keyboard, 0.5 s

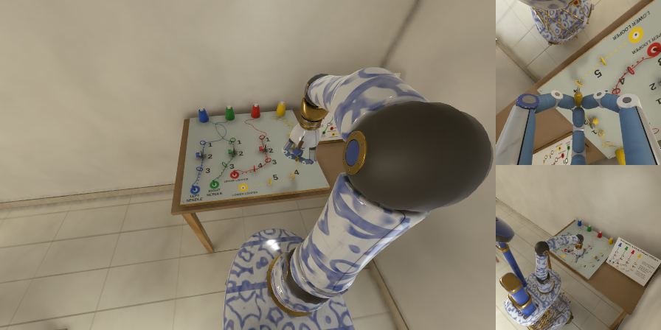R 177 478 411, 0 100 -1, -52 1 86, 9, tips 0 -13 132, 11 7 132, -9 6 131. Base. Head -6 51. Camera 1426, 0 78 62, 100 0 0

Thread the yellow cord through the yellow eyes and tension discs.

> a32 f14 w26 i2 e12 l1 x2
